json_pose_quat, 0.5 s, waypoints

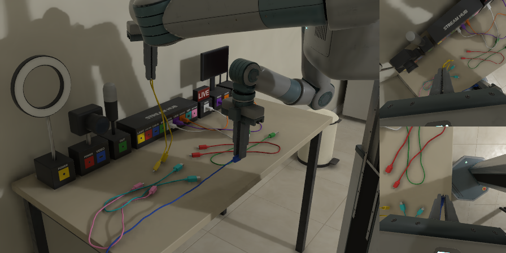R 249 -219 856, 0 0 -100, -67 74 0, 11. L 526 -305 1081, 5 -12 -99, -93 -37 0, 3. Base. Camera 397 848 1425, 1 -91 -41, -100 -1 0
{"right": {"position": [0.249, -0.219, 0.856], "rotation": [0.002, -0.359, 0.933, 0.001], "gripper": 0.011}, "left": {"position": [0.526, -0.305, 1.081], "rotation": [0.034, 0.826, -0.560, 0.054], "gripper": 0.003}, "base": [0.000, 0.000, 0.000]}

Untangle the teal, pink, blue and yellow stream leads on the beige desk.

{"right": {"position": [0.249, -0.218, 0.856], "gripper": 0.008}, "left": {"position": [0.620, -0.191, 0.950], "rotation": [0.110, 0.814, -0.548, 0.161], "gripper": 0.004}}
